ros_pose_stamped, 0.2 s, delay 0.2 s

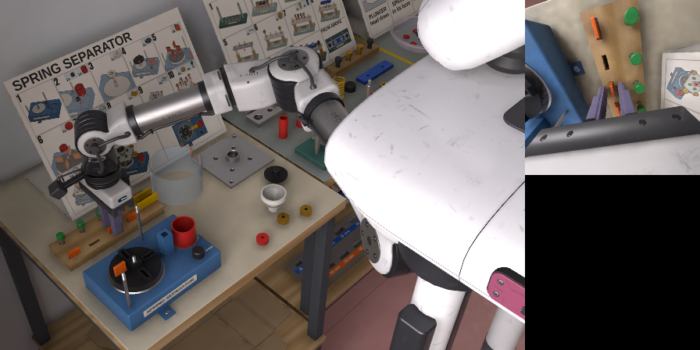R 788 140 35, 0 0 -100, 100 0 0, 21. Base. Camera -70 582 989, 53 -53 -67, -70 -71 0
pose: {position: {x: 0.7876, y: 0.1402, z: 0.0354}, orientation: {x: -0.706, y: -0.708, z: -0.001, w: 0.000}}
gripper: {position: 0.0210}
base: {forward: 0.0000, left: 0.0000, turn_left: 0.000}

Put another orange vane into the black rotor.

pose: {position: {x: 0.7871, y: 0.1396, z: 0.0326}, orientation: {x: -0.706, y: -0.708, z: -0.001, w: 0.001}}
gripper: {position: 0.0160}
base: {forward: -0.0002, left: -0.0001, turn_left: 0.000}
